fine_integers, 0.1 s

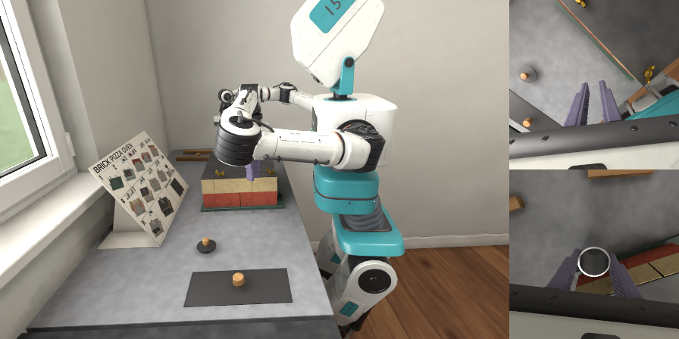R 522 -357 110, 0 0 -100, -93 36 0, 54. L 340 80 165, 0 0 -100, -49 -87 0, 20. Base. Camera 211 901 521, 14 -92 -37, -99 -14 -3
52180,-35672,11021,-17789,25881,34,5387,34000,8014,16548,-30385,7886,-17,2016,0,0,0

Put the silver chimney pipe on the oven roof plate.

52110,-35450,16021,-17895,25793,-101,4388,33978,8036,16556,-30387,7888,-25,2016,-3,0,0
